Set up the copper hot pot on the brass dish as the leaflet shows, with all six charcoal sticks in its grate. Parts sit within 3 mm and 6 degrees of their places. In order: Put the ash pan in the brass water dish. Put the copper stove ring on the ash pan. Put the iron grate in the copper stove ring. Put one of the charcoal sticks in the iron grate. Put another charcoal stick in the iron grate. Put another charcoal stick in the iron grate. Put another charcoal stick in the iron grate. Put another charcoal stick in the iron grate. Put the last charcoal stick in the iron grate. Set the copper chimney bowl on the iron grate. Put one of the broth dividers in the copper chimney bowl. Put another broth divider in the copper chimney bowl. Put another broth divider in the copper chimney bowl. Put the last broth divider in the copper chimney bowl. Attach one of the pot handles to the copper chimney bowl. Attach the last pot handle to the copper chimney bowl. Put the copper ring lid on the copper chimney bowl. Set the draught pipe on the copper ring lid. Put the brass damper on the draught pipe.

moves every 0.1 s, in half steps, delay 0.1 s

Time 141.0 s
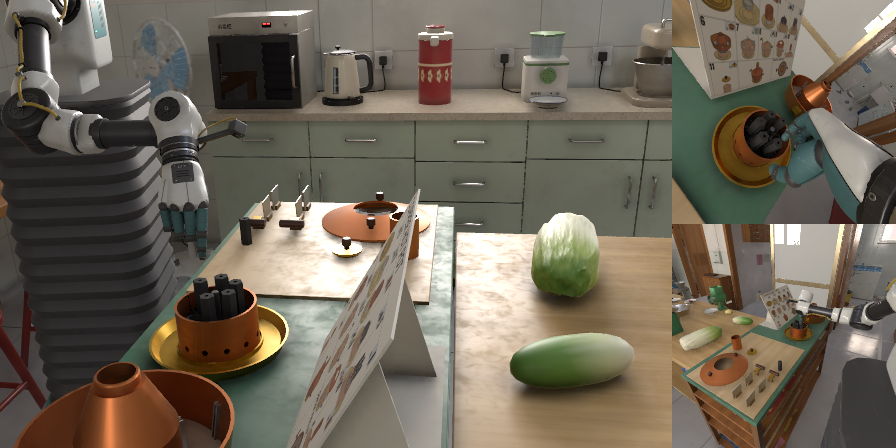C521 R442607500502600497526496404026t515518624i515575625m507543574r490541566l478539560e359564555

R505492577501456502500
R505496584502456499500
R504498588502456499500
R506502594502458499500
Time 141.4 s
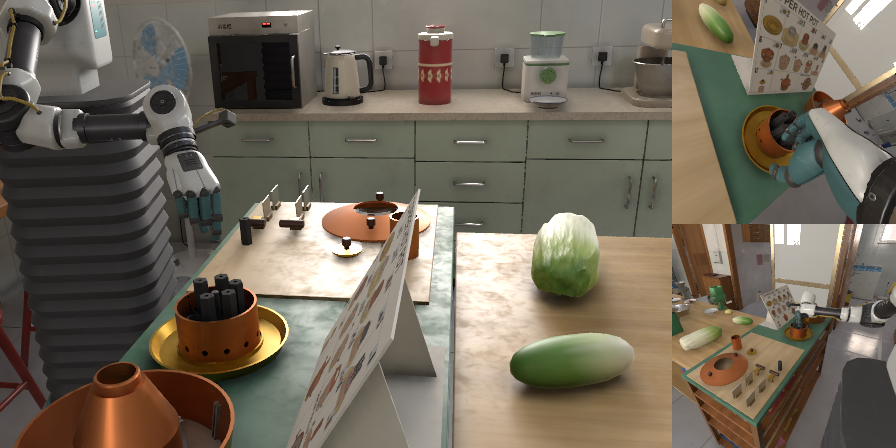C521 R443606515502600497552497415026t515518624i515575625m507543574r490541566l478539560e349562551

R506504596501458502500
R507506600501456502500
R505508600501456502500
R505510600500456500500
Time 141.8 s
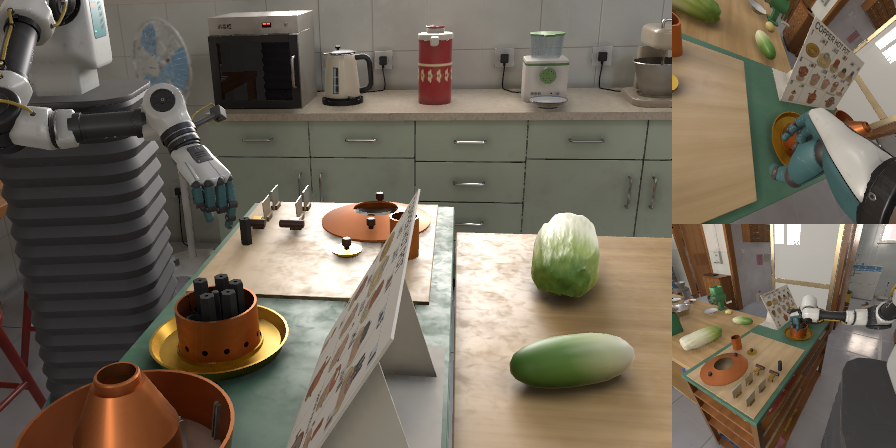C521 R444607532502600498574497433026t515518624i515575625m507543574r490541566l478539560e343563552

R505512600502458499500
R507514598500458500500
R508514595501458502500
R508516593501456502500
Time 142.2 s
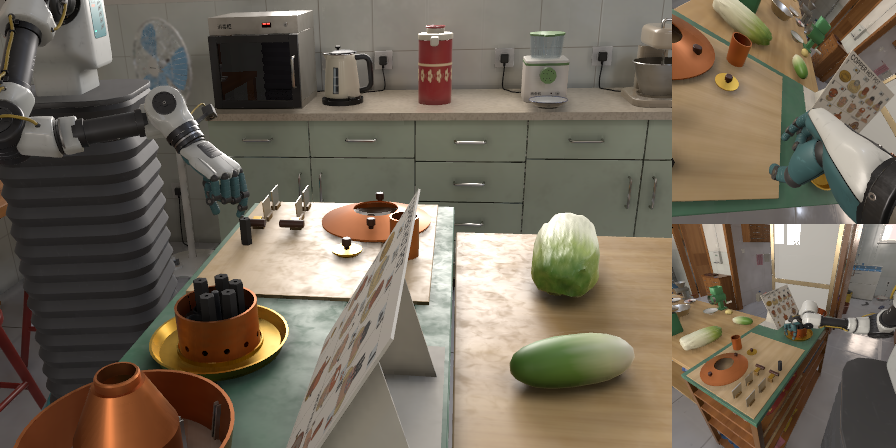C521 R444610551502600499590497456026t515518624i515575625m507543574r490541566l478539560e341570558

R506516590501456502500
R505518586500458500500
R504518580502458499500
R504518574502458499500
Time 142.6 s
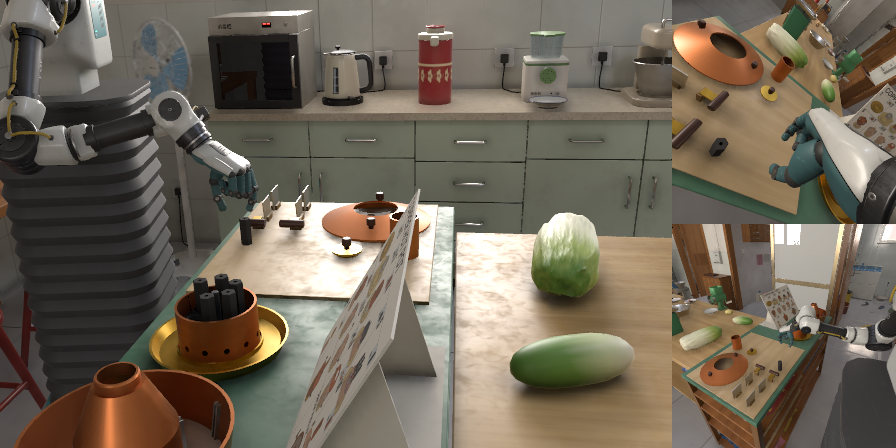C521 R446614567502600499598498482026t515518624i515575625m507543574r490541566l478539560e341579568

R504518567501456502500
R504518557501456502500
R503518549501458502500
R502518537500460500500
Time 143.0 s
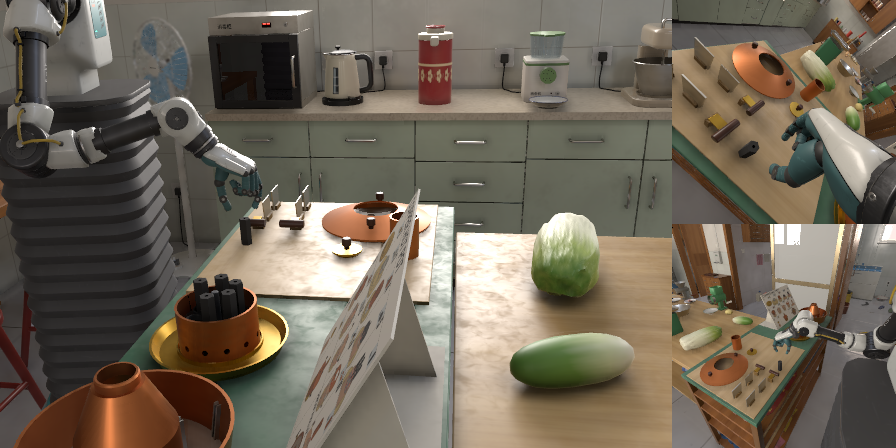C521 R446618579501600500599499511026t515518624i515575625m507543574r490541566l478539560e343583576

R502516529500462500500
R500512516500468500500
R500508508500478500500
R501502504500488500500
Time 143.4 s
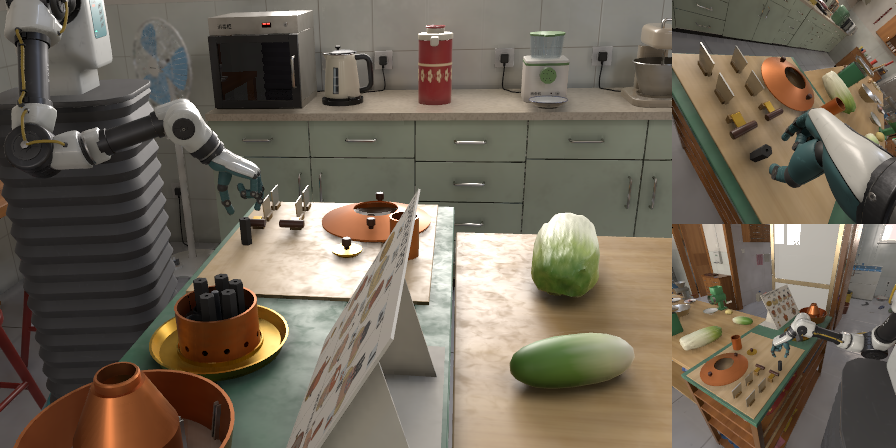C521 R446621584501600500594499534026t515518624i515575625m507543574r490541566l478539560e345584576

hold
hold
R499498502
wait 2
R501498502
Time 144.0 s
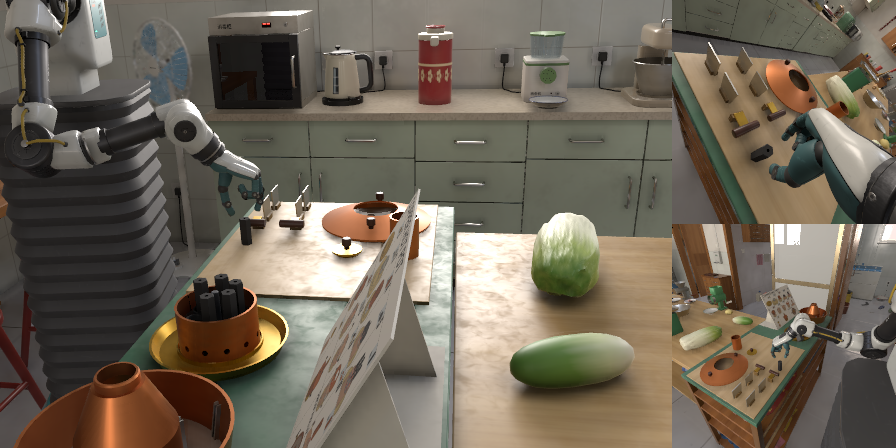C521 R446622584501600500593499537026t515518624i515575625m507543574r490541566l478539560e345583576

R502500501
hold
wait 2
R495520512501502502500t500505500i500496500
R491538521499504502500
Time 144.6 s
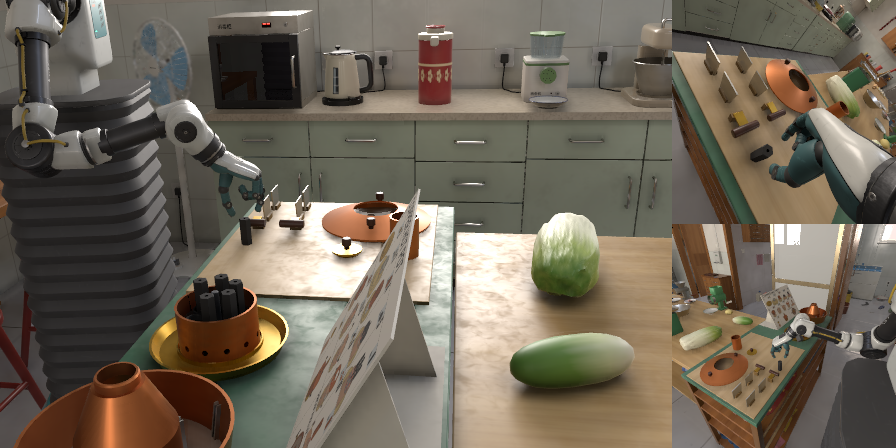C521 R447622584501600500593499537026t515518624i515575625m507543574r490541566l478539560e346584576

R491544521t500505500i500496500
R497530513t500504500i500496500
R499514504t500504500i500496500
Rt500504500i500496500
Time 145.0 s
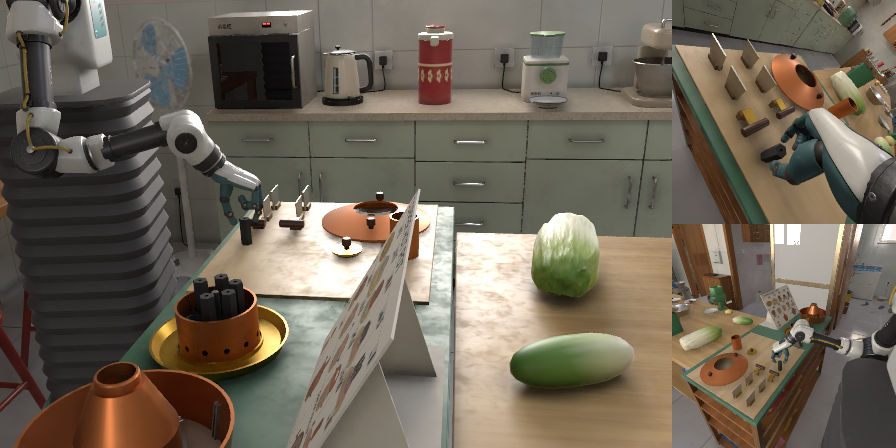C521 R445629587500600500594500535018t515524624i515571625m507543574r490541566l478539560e345587582

R500498500t500504500i500496500
Rt500504500i500496500
Rt500504500i500496500
Rt500504500i500495500
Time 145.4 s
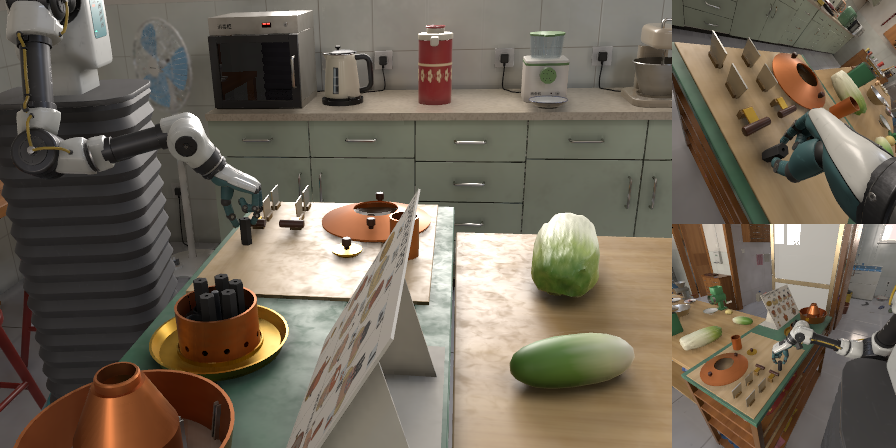C521 R445630587500600500594500535011t515528624i515566625m507543574r490541566l478539560e345587583

Rt499502500i500495500
Rt500511497i501489497m500500499r500500499l501500499
R499492502t502523492i504479492m500500497r500500497l501500497
R500482500t504532486i506471486
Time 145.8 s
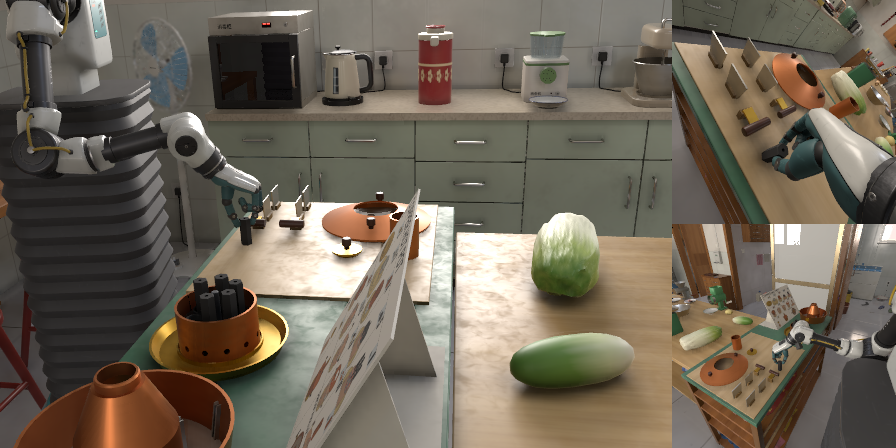C521 R445630587500600500594500535007t515531625i515562626m507543574r490541565l479539559e345587583

R505460496500496500500m500500497r500500497l501500497
R512438490500492500500t504532486i505470486m500500497r500500497l501501497
R525412478500490500500m500500497
R536398465500488500500m500500497r500500497l500500498
